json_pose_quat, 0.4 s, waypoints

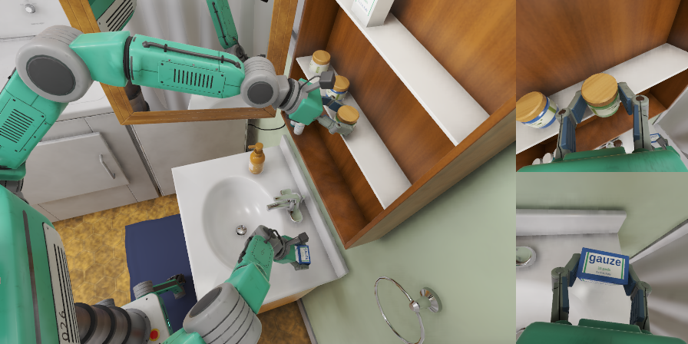R 696 -115 126, 65 -29 -70, -42 -91 -1, 58. L 777 40 601, 82 -41 -40, -45 -89 -1, 46. Base. Camera 378 -240 1058, 30 44 -85, 89 -45 8
{"right": {"position": [0.696, -0.115, 0.126], "rotation": [0.080, 0.901, -0.201, 0.376], "gripper": 0.058}, "left": {"position": [0.777, 0.040, 0.601], "rotation": [0.125, 0.813, -0.197, 0.533], "gripper": 0.046}, "base": [0.000, 0.000, 0.000]}

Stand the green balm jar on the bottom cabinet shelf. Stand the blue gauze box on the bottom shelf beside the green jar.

{"right": {"position": [0.670, -0.101, 0.220], "rotation": [0.061, 0.911, -0.148, 0.380], "gripper": 0.048}, "left": {"position": [0.710, 0.060, 0.561], "rotation": [0.123, 0.816, -0.194, 0.531], "gripper": 0.038}}
